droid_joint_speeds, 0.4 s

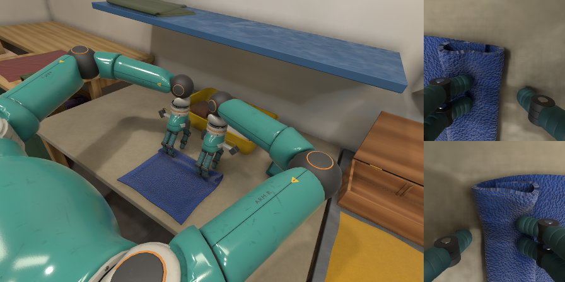R joints 122 53 -79 98 103 -91 -108, 496 -76 820, -11 -1 -99, -99 1 11, 42, tips 0 -30 146, 12 28 146, -12 29 146. L joints 128 53 -86 95 -73 86 68, 504 71 821, -11 0 -99, 99 -1 -11, 42, tips 0 30 145, 12 -29 146, -12 -28 146. Torso joints 315. Base. Camera 55 -318 1342, 68 38 -62, 55 -83 10

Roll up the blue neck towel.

[0.00, 0.00, 0.00, -0.01, 0.00, 0.00, 0.00, 0.78, 0.000, 0.021, 0.000, 0.000, -0.019, -0.001, 0.000, -0.015, -0.001, 0.00, 0.00, 0.00, -0.01, 0.00, 0.00, 0.00, 0.85, 0.000, -0.020, 0.000, 0.000, 0.016, -0.002, 0.000, 0.016, -0.002, 0.000, 0.000, 0.000, 0.000]
